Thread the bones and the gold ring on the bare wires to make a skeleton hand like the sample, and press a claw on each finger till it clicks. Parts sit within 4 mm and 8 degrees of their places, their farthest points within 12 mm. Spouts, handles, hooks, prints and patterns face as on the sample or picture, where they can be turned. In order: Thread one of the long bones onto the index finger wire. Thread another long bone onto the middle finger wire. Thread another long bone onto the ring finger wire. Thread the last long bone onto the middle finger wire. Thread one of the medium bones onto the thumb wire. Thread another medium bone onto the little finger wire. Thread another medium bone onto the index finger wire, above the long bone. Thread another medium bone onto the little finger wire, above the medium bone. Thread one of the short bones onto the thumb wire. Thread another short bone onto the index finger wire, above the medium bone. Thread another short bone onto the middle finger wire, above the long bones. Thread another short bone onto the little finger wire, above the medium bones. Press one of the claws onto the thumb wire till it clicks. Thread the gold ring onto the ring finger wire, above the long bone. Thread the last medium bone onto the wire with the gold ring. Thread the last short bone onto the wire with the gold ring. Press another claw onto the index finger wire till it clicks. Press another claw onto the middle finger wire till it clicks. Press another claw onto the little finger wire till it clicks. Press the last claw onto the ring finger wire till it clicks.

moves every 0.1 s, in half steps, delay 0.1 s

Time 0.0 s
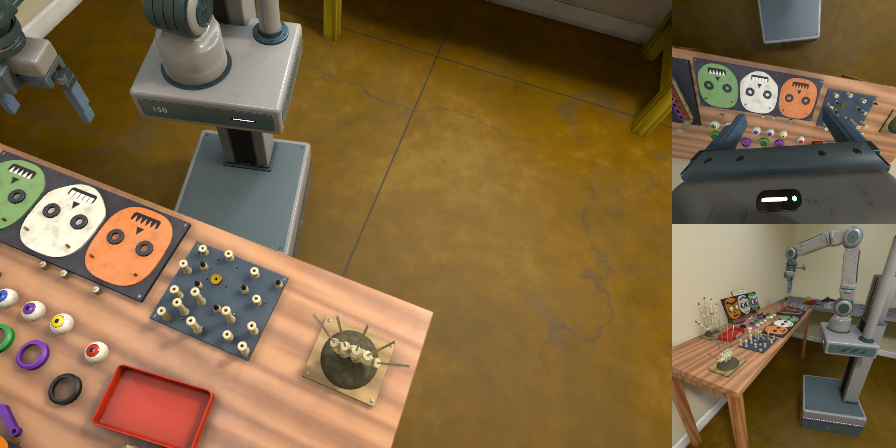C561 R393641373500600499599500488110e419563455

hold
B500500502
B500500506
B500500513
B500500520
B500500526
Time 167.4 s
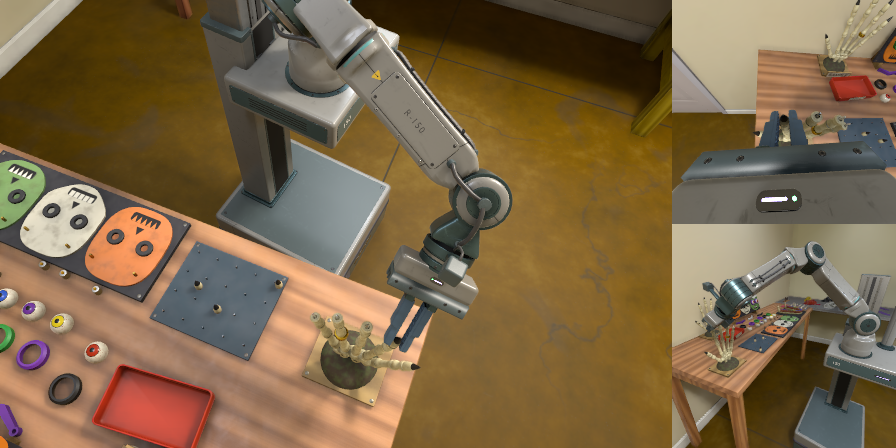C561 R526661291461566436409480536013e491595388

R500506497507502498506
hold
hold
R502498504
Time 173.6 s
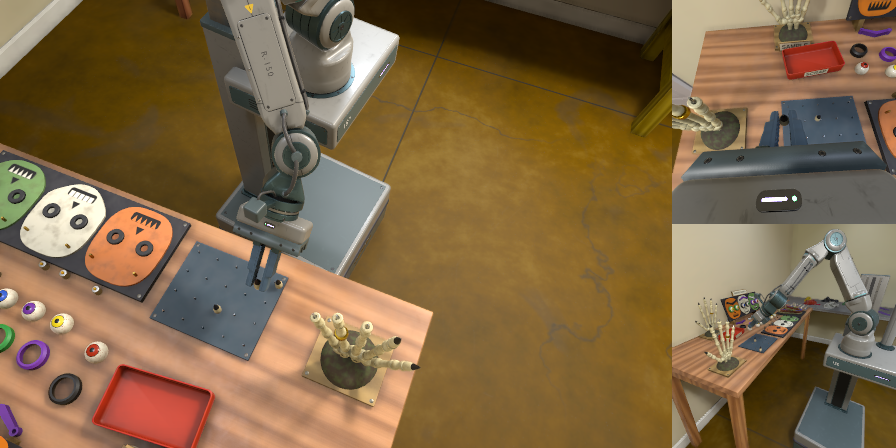C561 R473679318473571435407499536013e466578416

R583440471e537494491
R584442469499500501500e532498486
R584442469e529502481
R586442471e526506478
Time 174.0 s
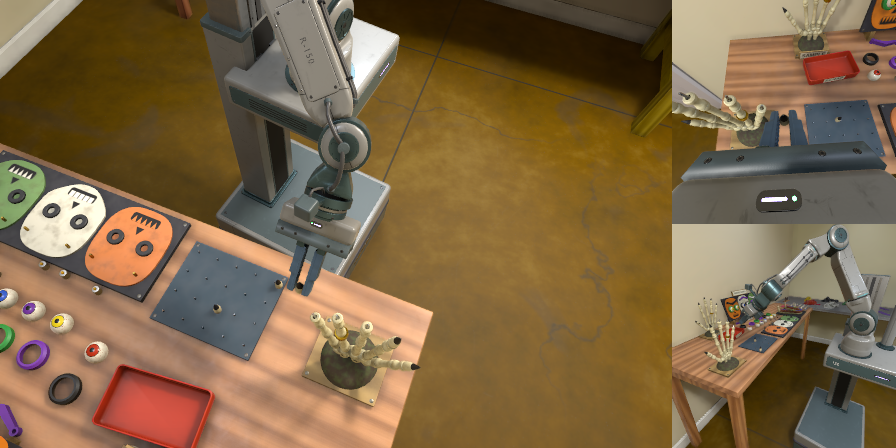C561 R493665311473570434407498536013e474576415

R581442472501500501500
R578446472
R567454476
R553464482
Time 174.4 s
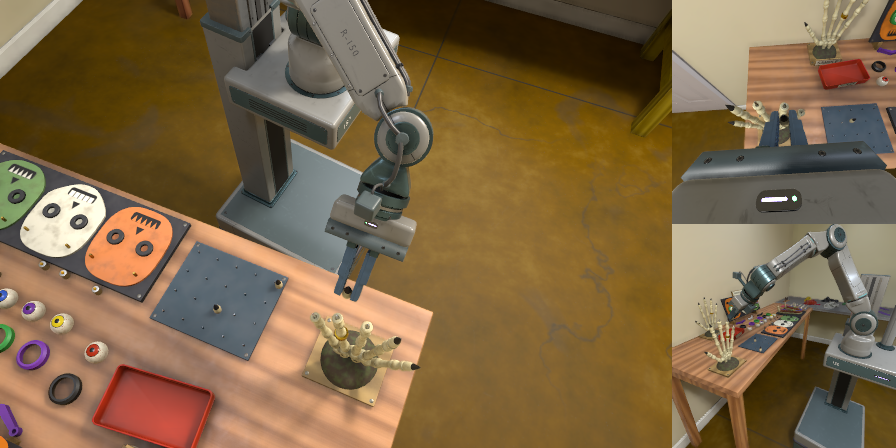C561 R511653306473571435407497536013e480578410

R534474488
R521484492
R510492495
hold
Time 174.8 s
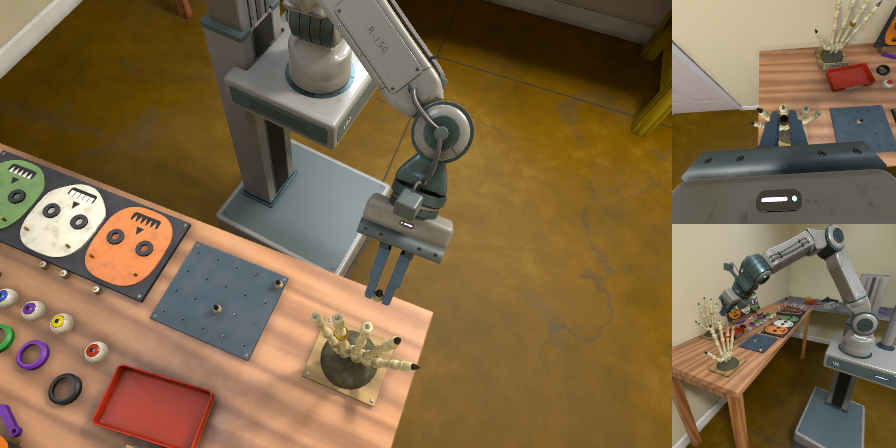C561 R519647303473571435407497536013e483579407

R500500500
hold
hold
hold
R494500489
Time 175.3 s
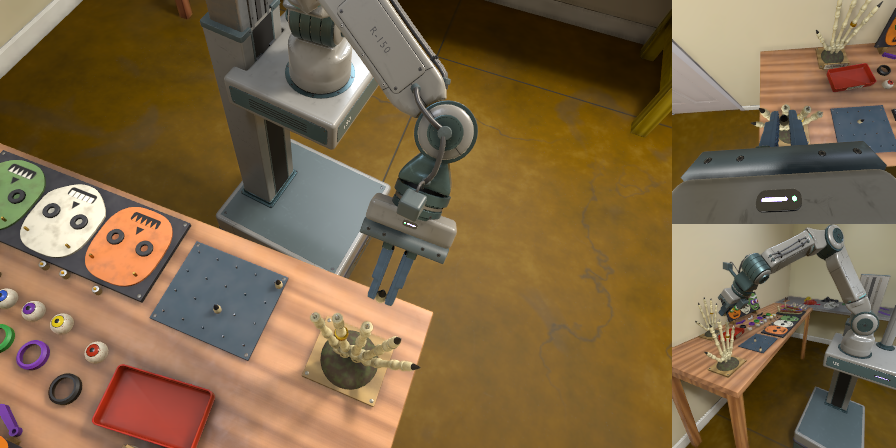C561 R520647303473570435407497536013e484579407

R488502475e491516480
R482508464501500501500e489524471
R482514461500500503500e492524470
R488518475
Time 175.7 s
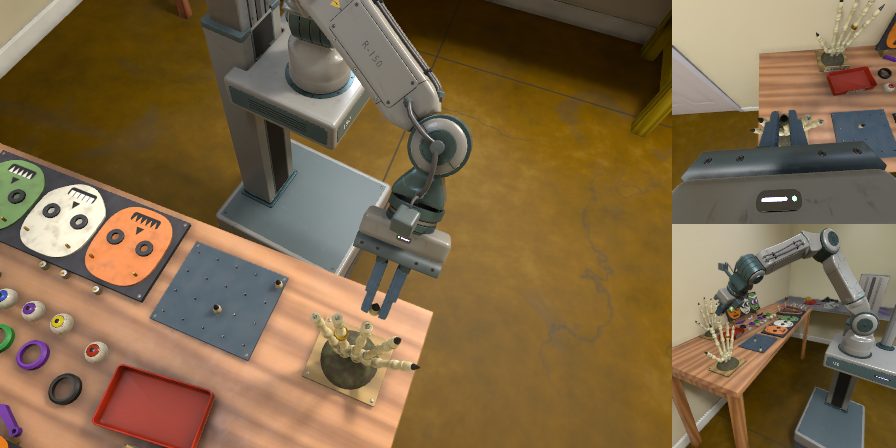C561 R517648297472571435407497537013e482582403

R495522490
R499522499
R501522501
R500522500
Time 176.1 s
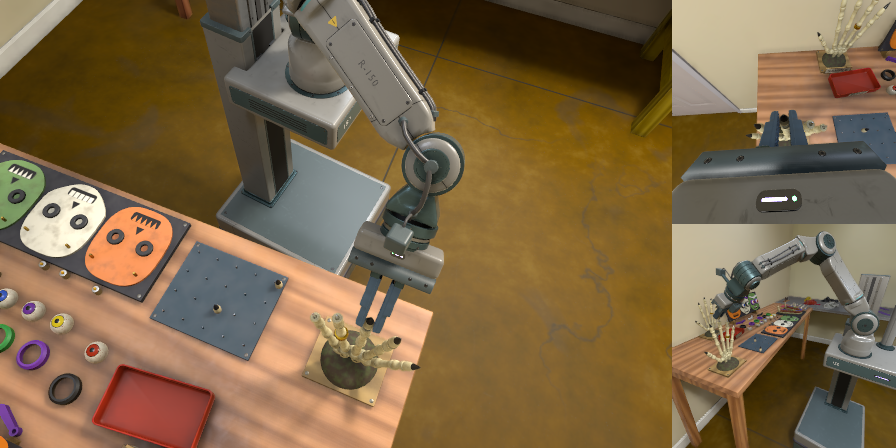C561 R516653295472570435407496536013e482585400

R499520501
R500520500
R500526500
R499534501
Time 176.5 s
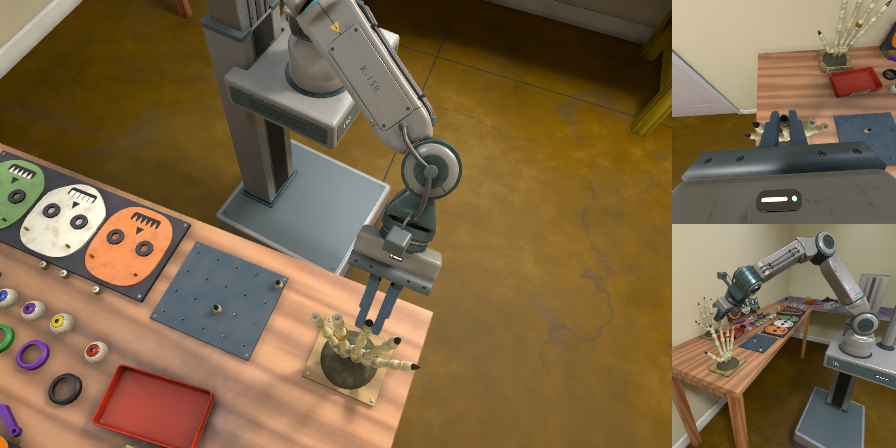C561 R516655295471569433407497536013e482585399

R499540501
hold
hold
hold
R500522500
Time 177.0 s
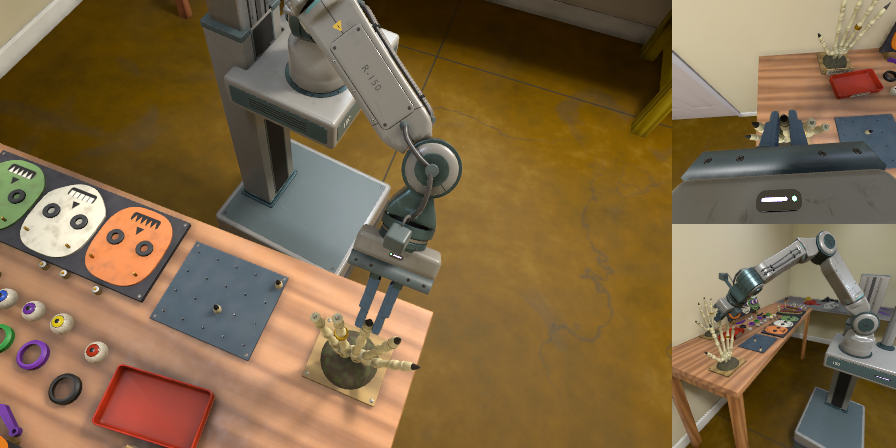C561 R516655295471567432407497536013e483585399

R500510500510500498510
R500506500508500497506
R499504499504500498500
hold
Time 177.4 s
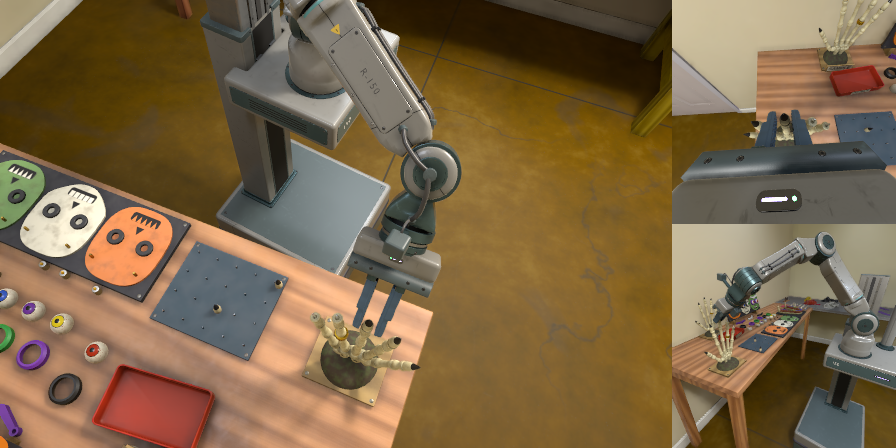C561 R516656295472570434407497536019e483585399

R500498503
R506500511e496496504
R509500528e496490513
R508504552500496500500
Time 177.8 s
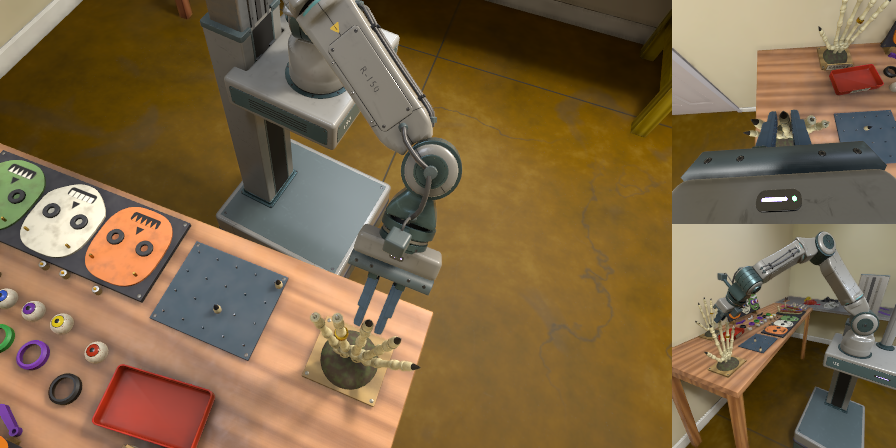C561 R517656297472570435407496536019e482585400

R499512568500490500505
R466530559499482499500
R430544539500474497500
R410554525503470497500e445486544
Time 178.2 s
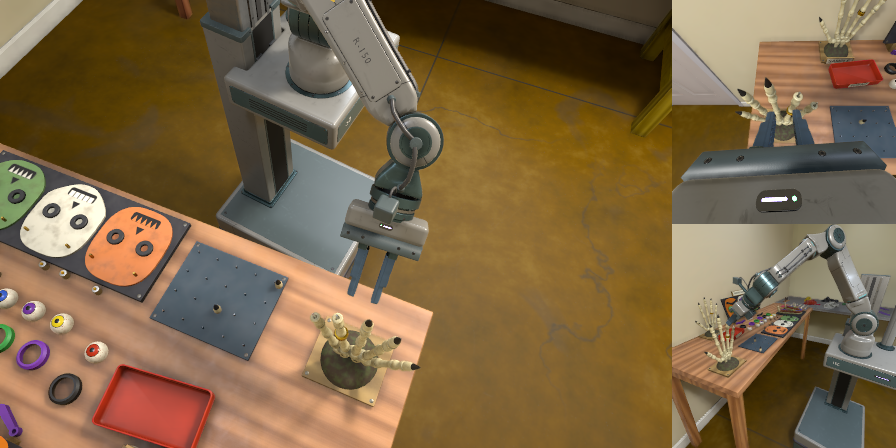C561 R513660308478570432404497527024e480578409

R407552522501468499500e442494536
R410552522501470499500e441502530
R409554524501470499500e436510527
R410554525500468497500e420520523
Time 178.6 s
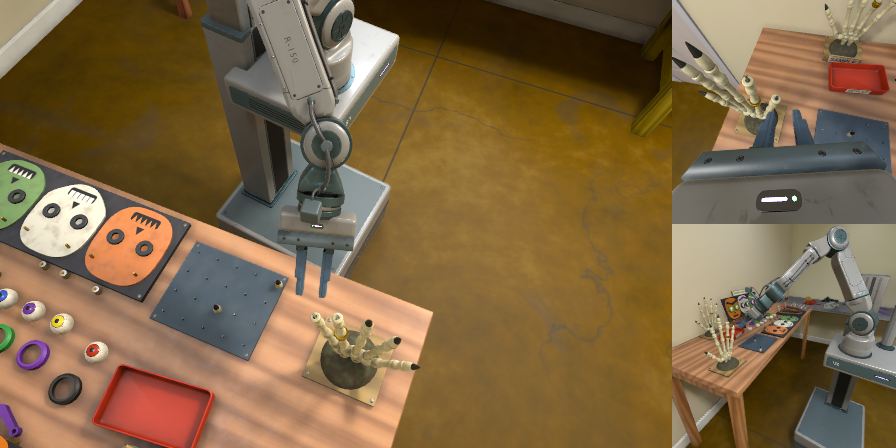C561 R496670312492571430400497508024e469577417

R409554526500468497500e404532522
R410552525501470499500e395544524
R409552524500470500500e399550525
R409552524499468499500e412550526
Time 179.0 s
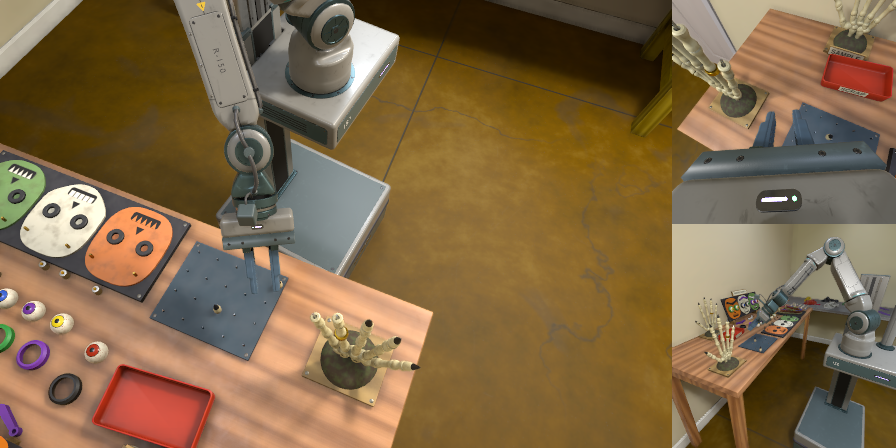C561 R474682318511571431401499483024e450583422

R409554526499468499500
R410552525501470499500
R416552522501472499500e456538505
R437554514500478500500e466540492
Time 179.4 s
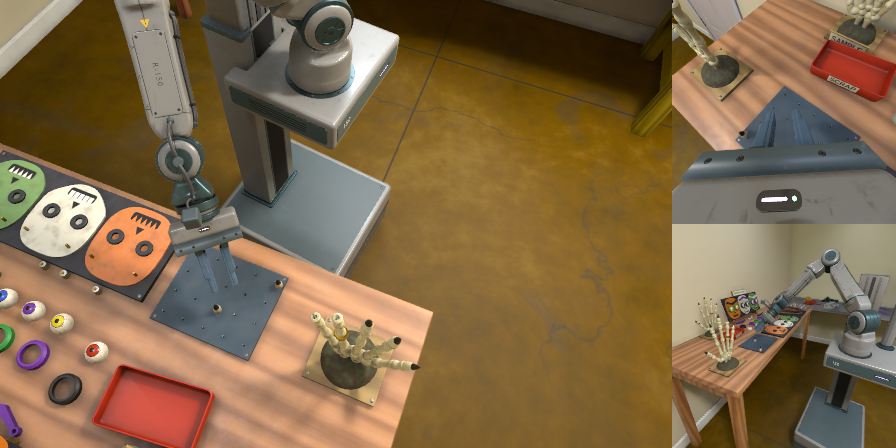C561 R455693323527571435408500461024e433593427

R460554504500484500500
R482542496500492500500
R496526493
R501512496500500500500
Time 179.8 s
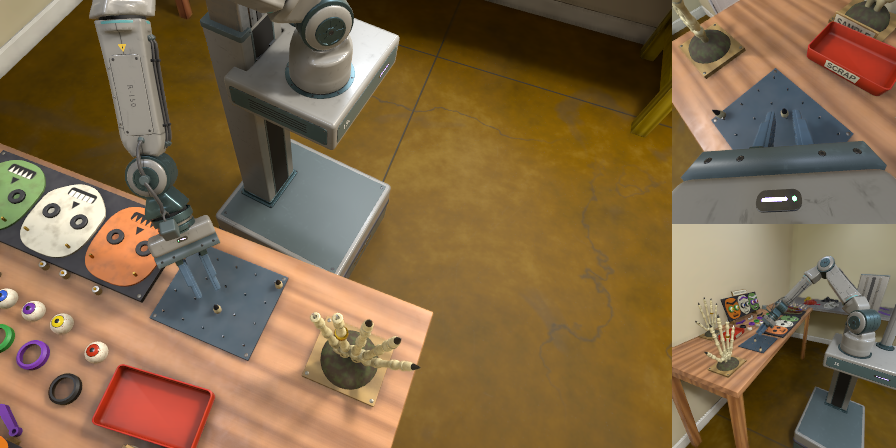C561 R448703323534571438412500452024e427601424

R501504499
hold
hold
R504510496
R508520488
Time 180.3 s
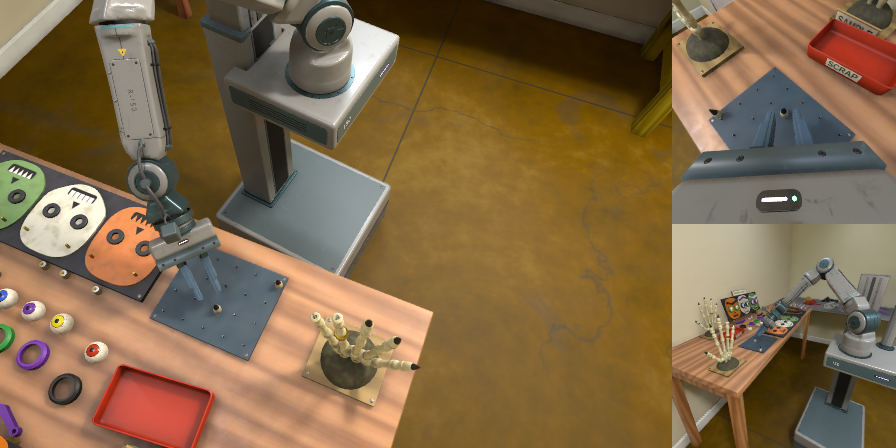C561 R448704323534571438412500452024e426603423

R512532481
R514536477
R512532481
R508522488
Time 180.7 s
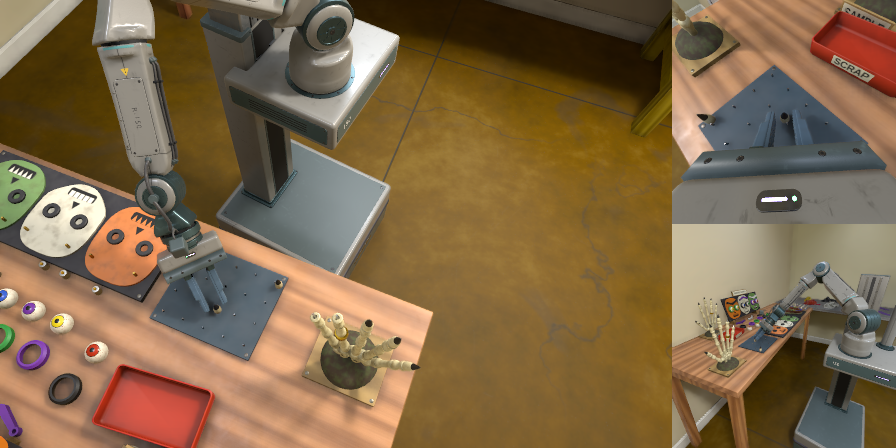C561 R450711319534571438412500452024e424608419

hold
R501502499
hold
R500500500500500500476
hold
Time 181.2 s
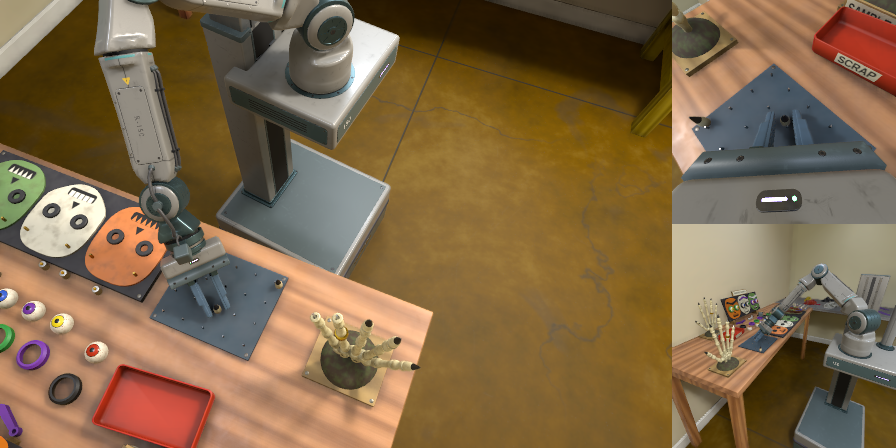C561 R451713318534571438412500452024e423611418

hold
hold
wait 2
R500488500
R501472499500502500500
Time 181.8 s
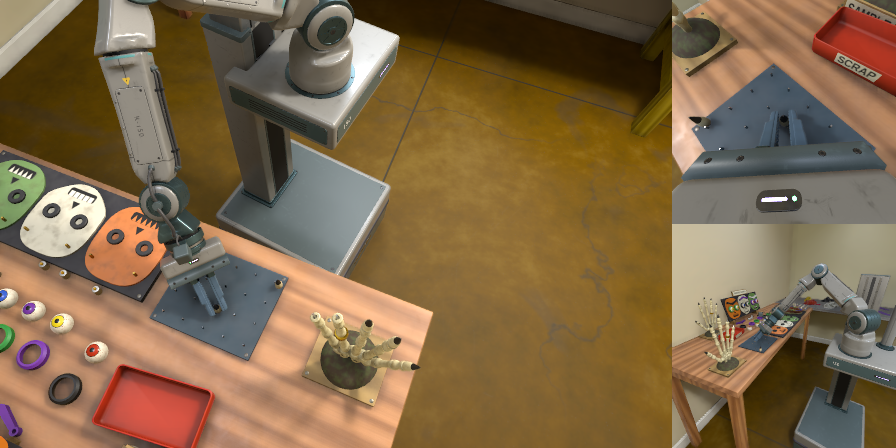C561 R451713318534571438412500452013e423611418

R508448500500504500500
R518432498500510497500
R537428493500520492500
R553436490500528489500
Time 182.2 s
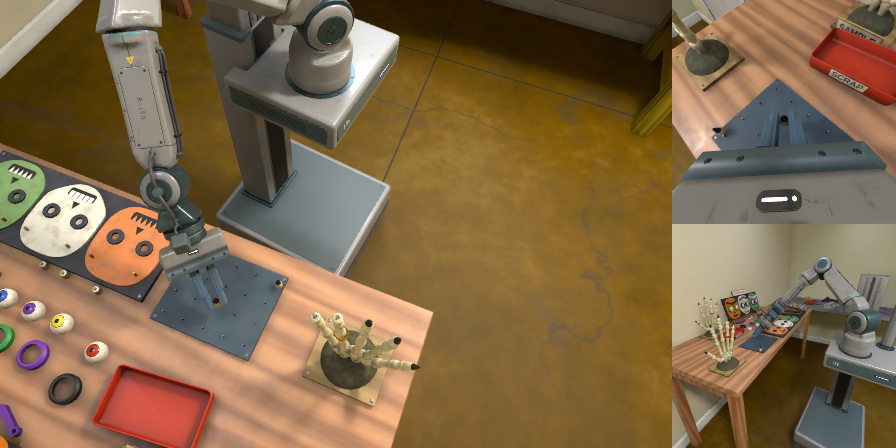C561 R454701317531570436410501457013e428603419

R563440488501532487500
R565442490500534486500
R565442490500534486500
R562444490500534486500e499496507
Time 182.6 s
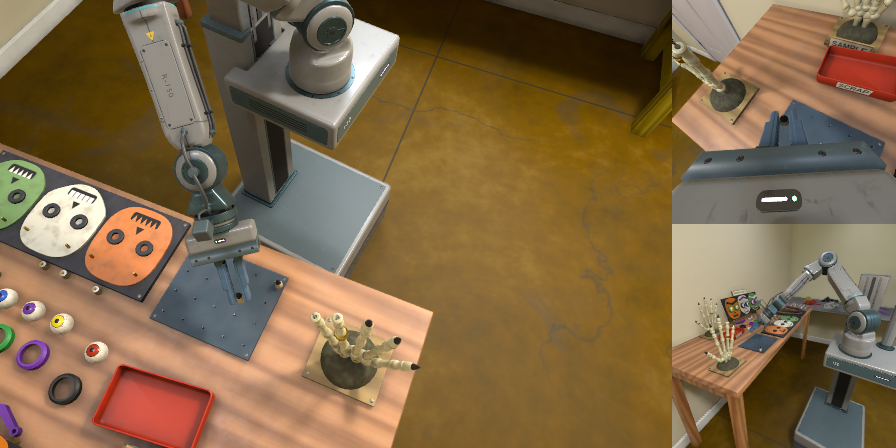C561 R467689315522568430403510479013e432596423

R565442490500532486500e507492498
R565444490500532486500e517488491
R563444491500534486500e531480485
R563444491501534487500e542476482
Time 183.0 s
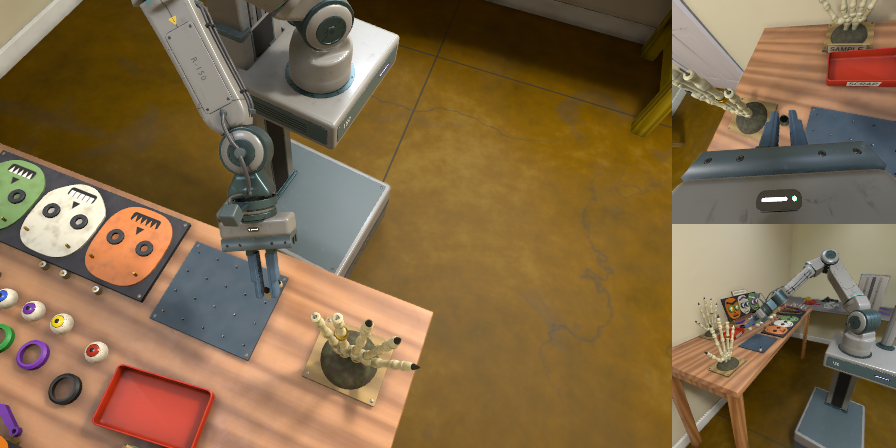C561 R478678314513566426402519500013e434594423

R562444490501532487500
R558448491501530487500
R551456493500526489500
R541466495500522492500
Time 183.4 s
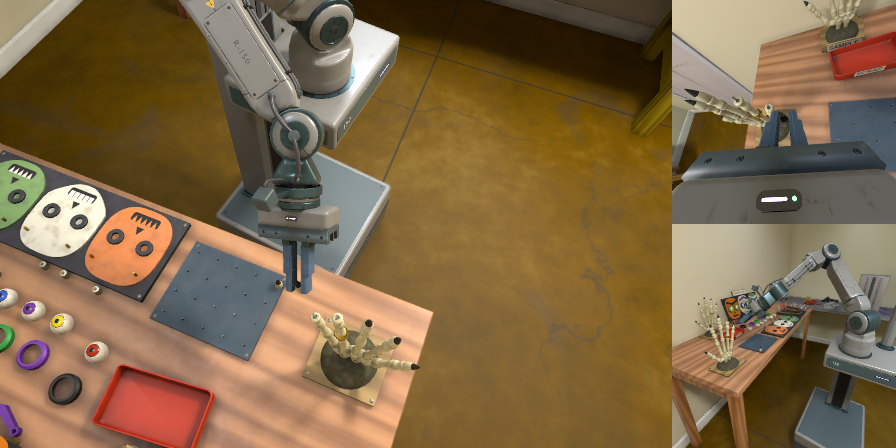C561 R493666312501566425408530525013e444588419

R525478496500514494500
R516486498500508497500
R507492498
hold
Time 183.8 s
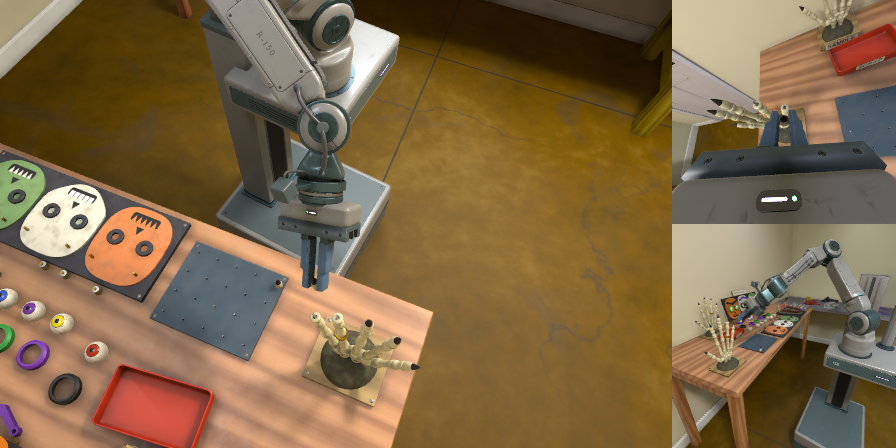C561 R498662312496566425412533534013e450585418

hold
hold
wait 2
R494500489e493508490
R488502475e491516483
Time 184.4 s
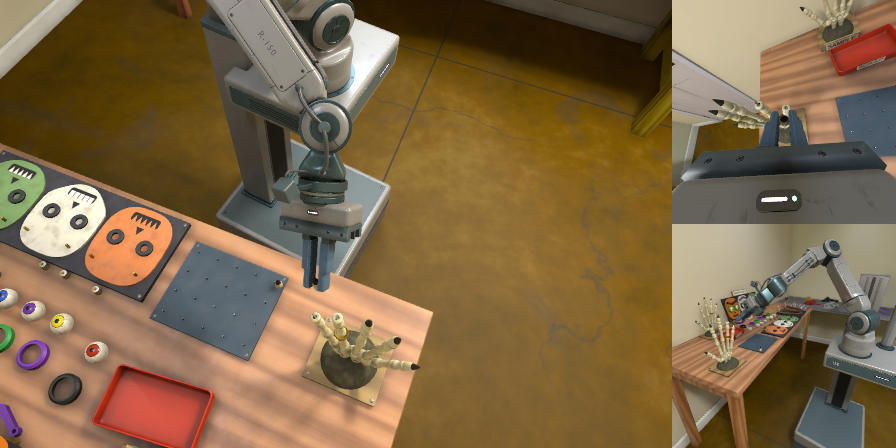C561 R498661311496566425412533534013e450585417

R483508462501500501500e492522473
R483512459e495524470
R492518470e495520473
R501522484e498516479
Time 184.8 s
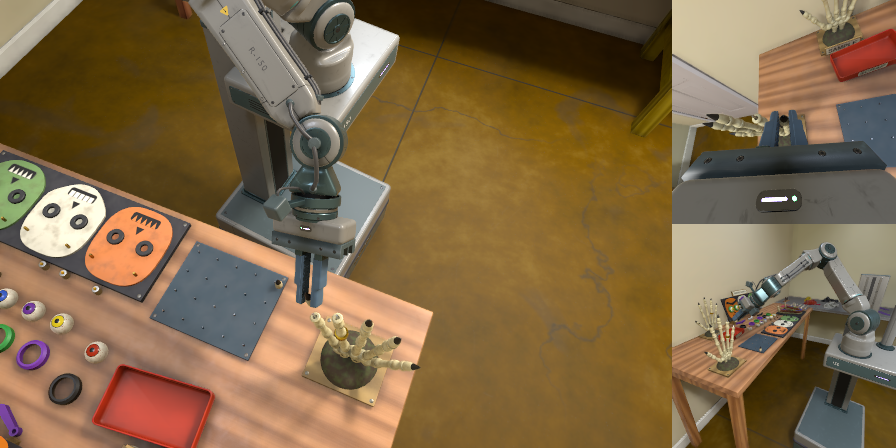C561 R495663305495567426412532534013e448589413

R507522496e500514483
R507520498e500512486
R507520498e500512486
R507520498e500512486
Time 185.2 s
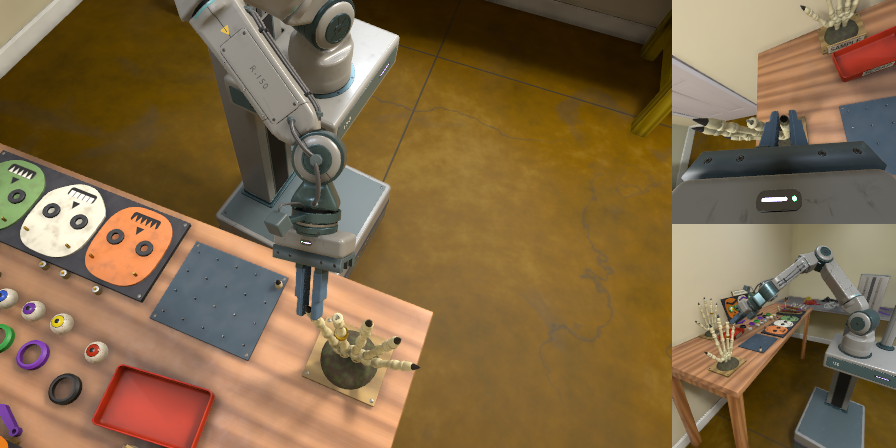C561 R496667302495567425412532534013e448592409

R508520497e500512486
R508524497e500514483
R510532495e498516482
R510536495e498518482
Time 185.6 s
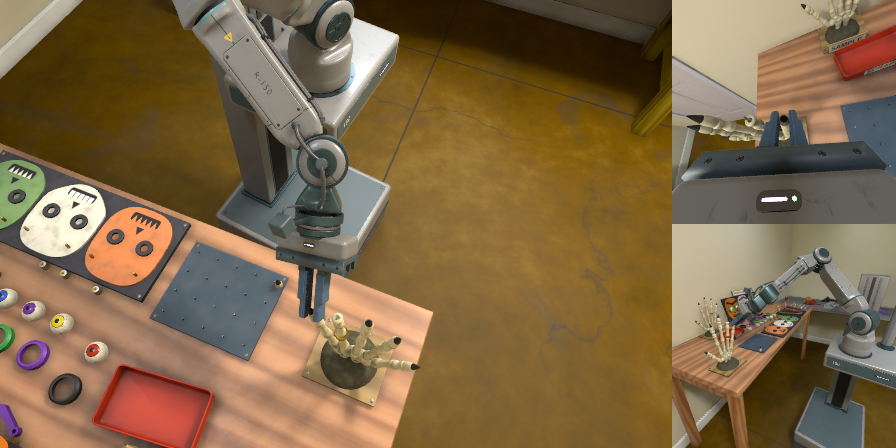C561 R496669302495565424412532534013e448594407

R511538494
hold
R511536494
hold
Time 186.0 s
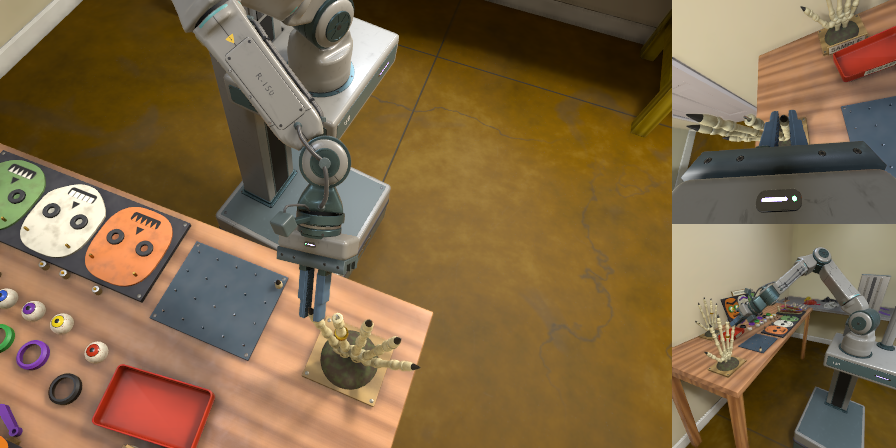C561 R497669302494564423412533534013e448594406

hold
R506522497
R501508499507498498510
R501506499507498498506
R501504499
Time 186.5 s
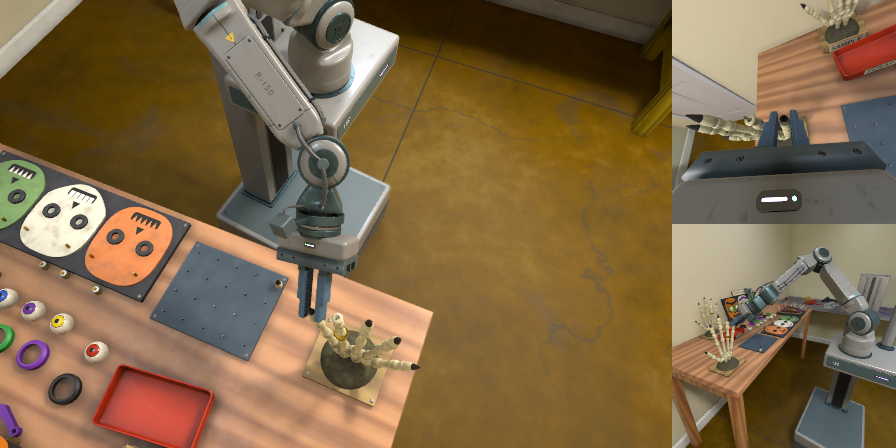C561 R497670302495566425412532534021e448593407

hold
R497498503
R500498511
R506500525
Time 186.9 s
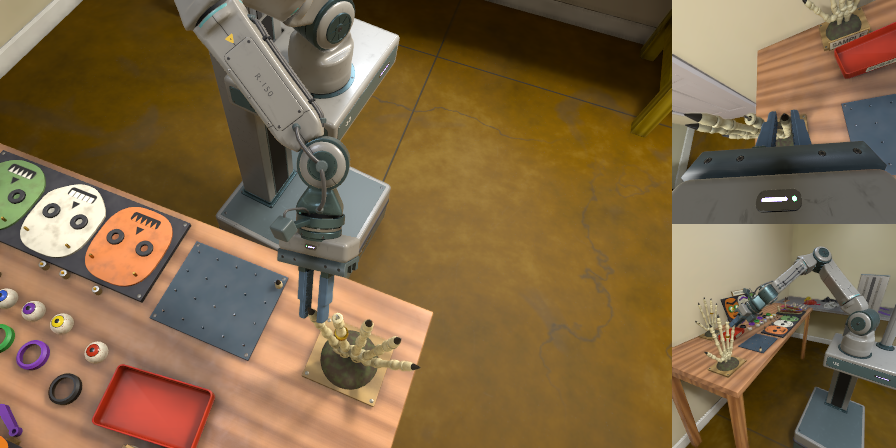C561 R497670303495567426412532534019e449593407

R515502551499496501500e495484526
R519510570499490504505e488482536
R500520564499480507500
R483528544499470510500
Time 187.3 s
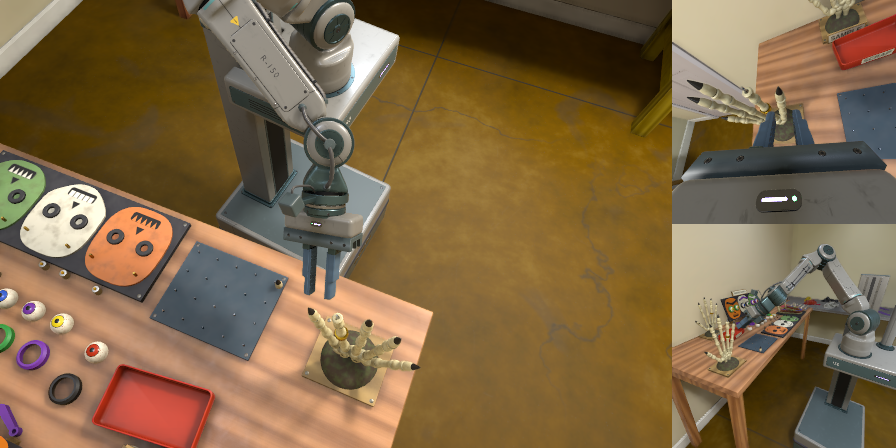C561 R499671314498566425409530529024e447590412

R471536530500464511500
R470536529500462511500
R470534529497462511500
R467536529497462511500
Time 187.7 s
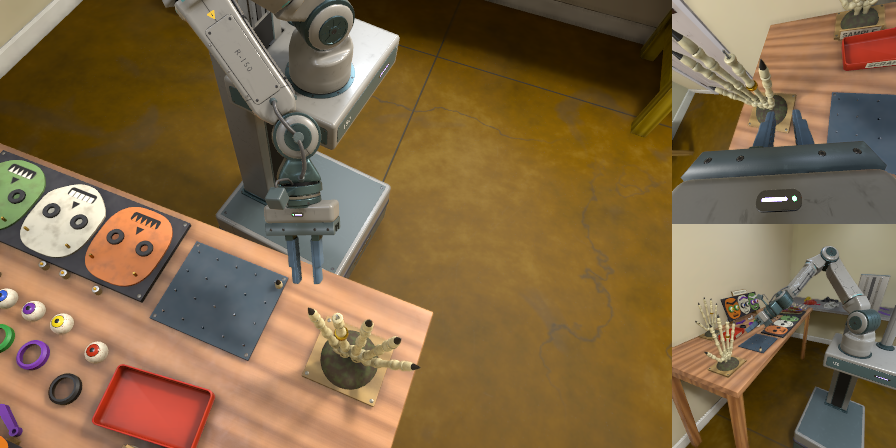C561 R493678320511566426403523505024e440591420

R467536529500464511500
R468534528500464511500
R467536529497464511500
R465536531497464511500
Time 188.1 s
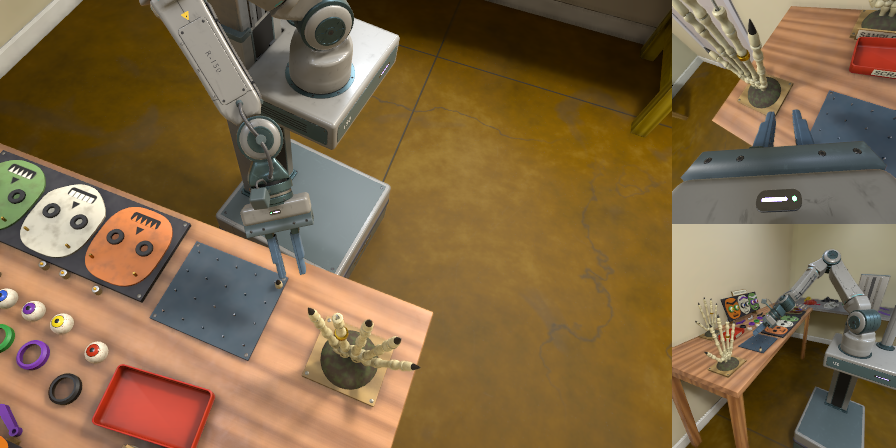C561 R486685326525567430403514479024e433594426

R468536531499464513500
R468536531499462513500
R467536529500464511500
R467536529499466510500
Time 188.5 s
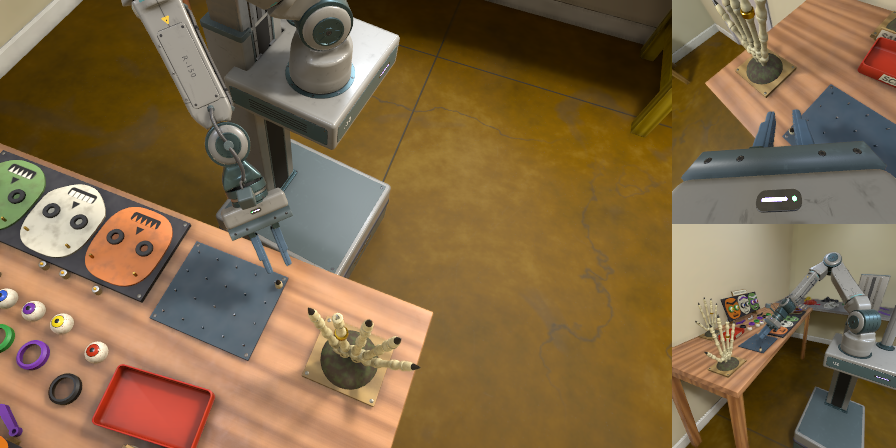C561 R479693333537569437412505453024e428596430

R479542519499472510500e494512489
R489548509500480506500e495518476
R499540499500490503500
R503526497500496503500
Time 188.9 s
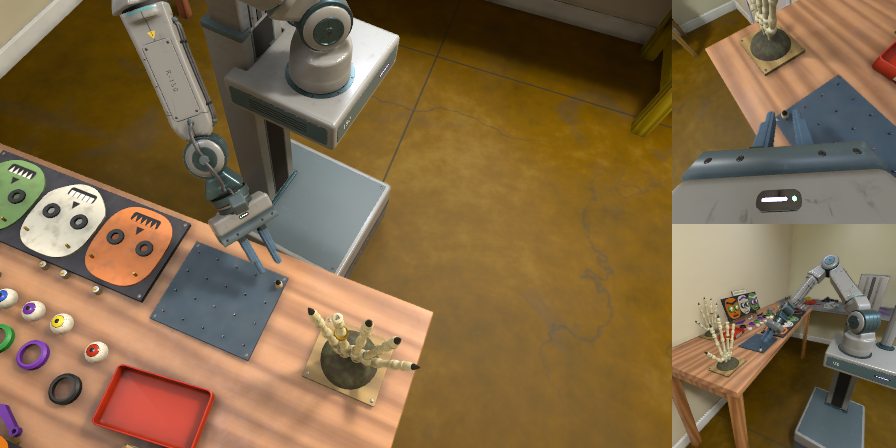C561 R475702336544570444421501438024e426599429

R503512497
hold
R500500500
hold
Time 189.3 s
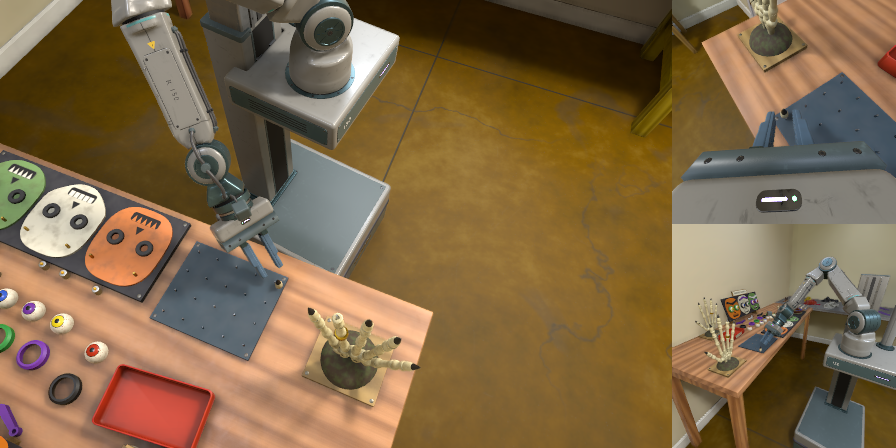C561 R476704335544571445422500438024e425602427

R501502499
R504510496
R510520490
R514530483
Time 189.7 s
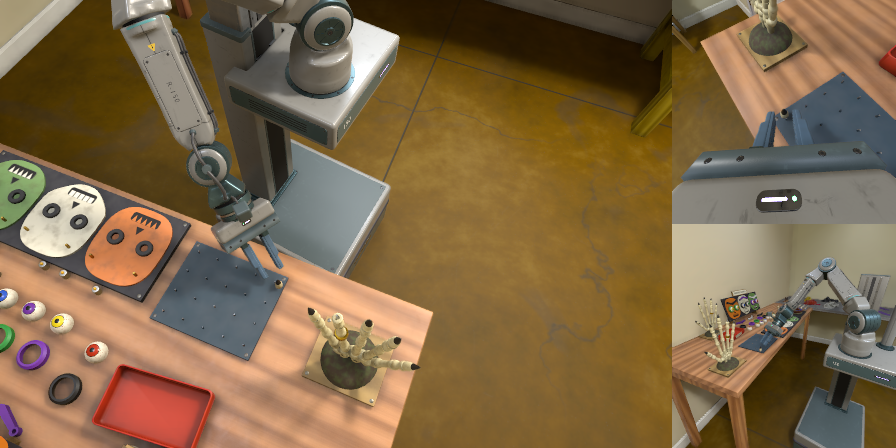C561 R476705335544571445422500438024e425603426

R516538480
R512532484
R510522490
hold
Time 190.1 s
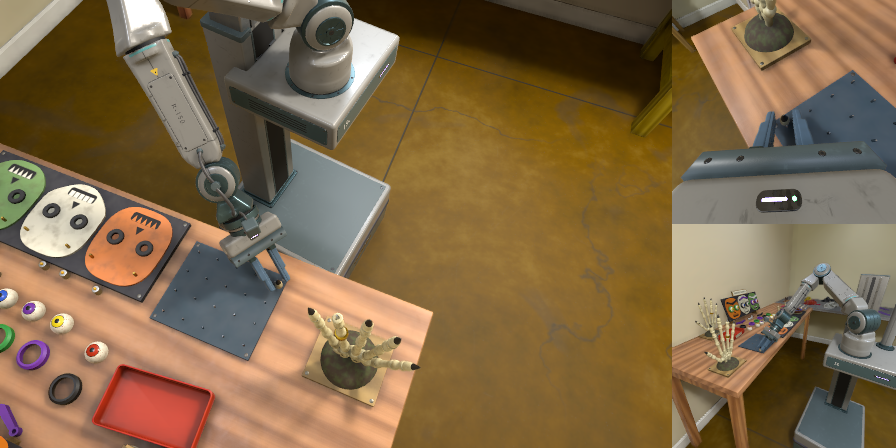C561 R479712331544571445422500438024e422610421

hold
hold
R500500500500500500476
hold
hold
